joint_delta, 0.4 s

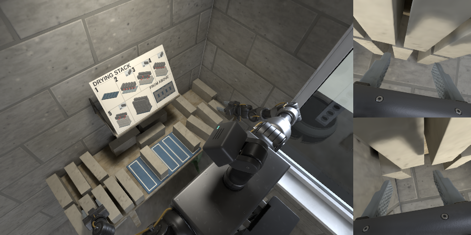R joints 1 67 -51 73 19 3 77, 469 -631 829, 84 0 -54, 0 100 1, 68. L joints 37 61 -108 104 43 -39 71, 472 400 835, 81 0 -58, -1 100 0, 69. Torso joints 855. Base. Camera 29 297 2068, 38 -41 -83, -67 -74 5

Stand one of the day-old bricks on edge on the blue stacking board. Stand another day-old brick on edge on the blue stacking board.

R501499500498499499500500 L490546492411494611578500 B500500500
